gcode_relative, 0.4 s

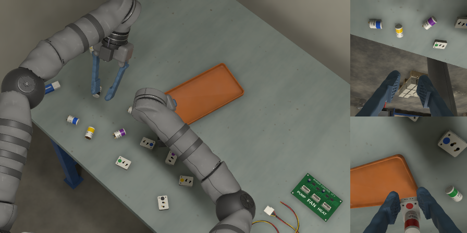R 620 67 918, 41 0 -91, -62 74 -27, 27. L 562 226 1028, -59 1 -81, -10 -99 6, 27. Camera -64 -191 2473, 40 13 -91, 37 -93 3

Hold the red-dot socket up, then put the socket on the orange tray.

T1 G91 G1 X36.7 Y-23.4 Z-24.9 A0.8 B12.5 C10.9 S0.0
